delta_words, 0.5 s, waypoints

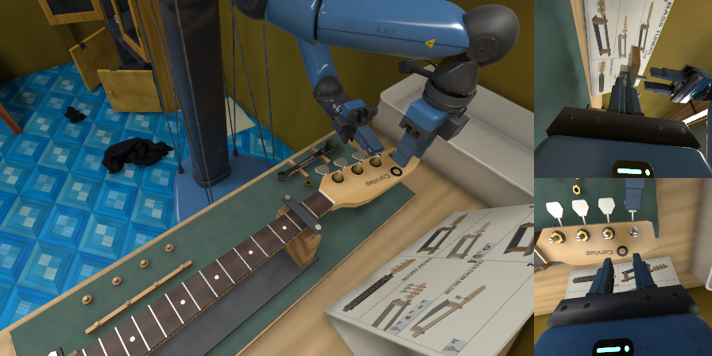R 291 402 389, 0 100 0, 83 0 56, 35. L 272 481 477, 37 0 -93, 1 -100 0, 4. Base. Camera 605, 4 78 62, 100 -6 0

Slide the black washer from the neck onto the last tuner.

R left 2 down 44 away 2 L right 0 tipaway 0 close 4 B500500500
